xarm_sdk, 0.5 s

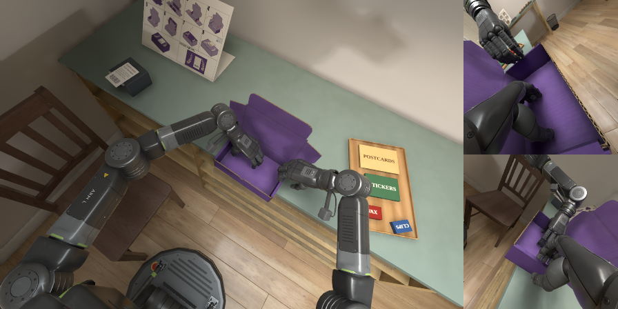R 625 -135 885, 1 12 -99, 3 99 12, 30, tips 15 24 124, 21 69 126, 5 69 125, -12 69 121, -27 72 109. L 641 40 817, 1 0 -100, -4 100 0, 73, tips 15 -4 125, 21 -92 126, 3 -92 125, -13 -94 122, -28 -94 108. Base. Camera 319 -62 1602, 37 18 -91, 54 -84 5
right.set_servo_cartesian([624.6, -134.8, 884.6, 173.4, 0.4, 178.3])
right.set_gripper_position(261)
right.move_thumb(15.2, 24.3, 124.2)
right.move_index(21.0, 68.9, 125.6)
right.move_middle(4.5, 68.7, 124.6)
right.move_ring(-12.3, 69.5, 121.3)
right.move_little(-27.3, 71.9, 109.5)
left.set_servo_cartesian([640.7, 40.5, 816.8, -179.9, 0.4, -177.6])
left.set_gripper_position(650)
left.move_thumb(15.0, -3.7, 124.5)
left.move_index(20.7, -92.4, 125.7)
left.move_middle(3.3, -91.9, 124.7)
left.move_ring(-12.8, -93.9, 121.9)
left.move_little(-27.6, -93.5, 107.6)
base.move(0.0, 0.0, 0.0)

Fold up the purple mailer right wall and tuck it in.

right.set_servo_cartesian([624.8, -136.0, 869.7, 173.9, 0.1, 178.3])
right.set_gripper_position(265)
right.move_thumb(15.2, 24.1, 124.1)
right.move_index(21.0, 69.7, 125.7)
right.move_middle(3.5, 69.8, 125.6)
right.move_ring(-12.4, 69.7, 121.6)
right.move_little(-27.4, 71.7, 109.4)
left.set_servo_cartesian([638.9, 43.4, 803.0, -180.8, -0.2, -177.8])
left.set_gripper_position(671)
left.move_thumb(15.4, -2.4, 124.5)
left.move_index(20.9, -92.1, 125.7)
left.move_middle(3.6, -92.5, 125.6)
left.move_ring(-12.8, -94.1, 121.9)
left.move_little(-27.8, -95.0, 107.0)
base.move(-0.1, -0.1, 0.0)
